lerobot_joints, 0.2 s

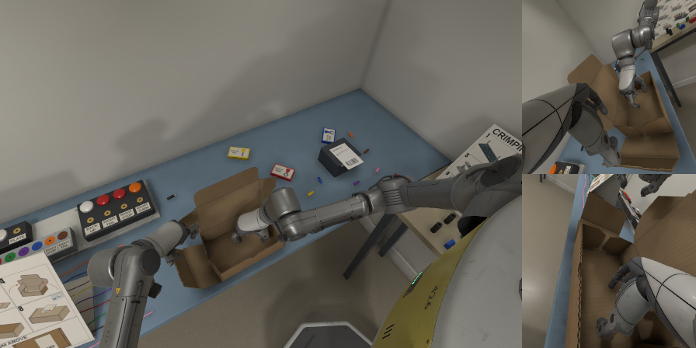R joints 23 27 -55 106 20 -64 25, 525 -43 19, -5 -4 -100, 76 65 -7, 41, tips 12 10 131, 17 88 132, 7 47 80, -11 44 71. L joints 35 48 -40 105 89 -56 -41, 595 138 160, 6 -23 -97, -13 96 -24, 30, tips 14 -19 122, 17 -82 123, 6 -47 80, -11 -44 71. Torso joints 893. Base. Camera 224 261 927, 40 -46 -79, -74 -67 2
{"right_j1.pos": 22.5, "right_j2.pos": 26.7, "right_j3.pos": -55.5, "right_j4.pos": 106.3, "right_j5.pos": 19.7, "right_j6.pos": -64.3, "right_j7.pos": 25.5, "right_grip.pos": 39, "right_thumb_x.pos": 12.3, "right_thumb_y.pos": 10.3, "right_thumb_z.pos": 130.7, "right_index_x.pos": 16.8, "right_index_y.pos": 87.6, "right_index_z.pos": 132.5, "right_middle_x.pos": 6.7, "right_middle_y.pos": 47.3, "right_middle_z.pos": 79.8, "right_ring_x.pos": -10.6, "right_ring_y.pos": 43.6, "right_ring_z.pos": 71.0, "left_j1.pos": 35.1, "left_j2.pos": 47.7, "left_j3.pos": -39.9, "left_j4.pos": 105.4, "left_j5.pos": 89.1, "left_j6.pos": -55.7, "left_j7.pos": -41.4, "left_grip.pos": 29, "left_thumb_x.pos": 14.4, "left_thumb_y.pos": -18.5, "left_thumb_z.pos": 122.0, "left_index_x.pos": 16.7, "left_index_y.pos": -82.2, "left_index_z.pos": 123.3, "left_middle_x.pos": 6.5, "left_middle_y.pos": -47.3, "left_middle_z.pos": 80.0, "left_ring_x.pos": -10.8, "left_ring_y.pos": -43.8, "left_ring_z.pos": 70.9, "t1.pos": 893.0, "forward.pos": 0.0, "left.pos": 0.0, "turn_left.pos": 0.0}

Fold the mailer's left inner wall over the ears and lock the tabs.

{"right_j1.pos": 22.9, "right_j2.pos": 26.6, "right_j3.pos": -56.1, "right_j4.pos": 105.2, "right_j5.pos": 20.8, "right_j6.pos": -65.4, "right_j7.pos": 25.1, "right_grip.pos": 24, "right_thumb_x.pos": 12.4, "right_thumb_y.pos": 10.6, "right_thumb_z.pos": 131.0, "right_index_x.pos": 18.7, "right_index_y.pos": 77.6, "right_index_z.pos": 132.5, "right_middle_x.pos": 6.7, "right_middle_y.pos": 47.7, "right_middle_z.pos": 79.5, "right_ring_x.pos": -10.6, "right_ring_y.pos": 43.6, "right_ring_z.pos": 71.1, "left_j1.pos": 33.6, "left_j2.pos": 50.4, "left_j3.pos": -35.7, "left_j4.pos": 98.9, "left_j5.pos": 99.4, "left_j6.pos": -59.8, "left_j7.pos": -55.8, "left_grip.pos": 29, "left_thumb_x.pos": 14.7, "left_thumb_y.pos": -18.3, "left_thumb_z.pos": 122.0, "left_index_x.pos": 15.9, "left_index_y.pos": -81.6, "left_index_z.pos": 123.9, "left_middle_x.pos": 6.5, "left_middle_y.pos": -47.3, "left_middle_z.pos": 80.1, "left_ring_x.pos": -10.8, "left_ring_y.pos": -43.8, "left_ring_z.pos": 71.0, "t1.pos": 892.3, "forward.pos": 0.1, "left.pos": 0.0, "turn_left.pos": 0.0}
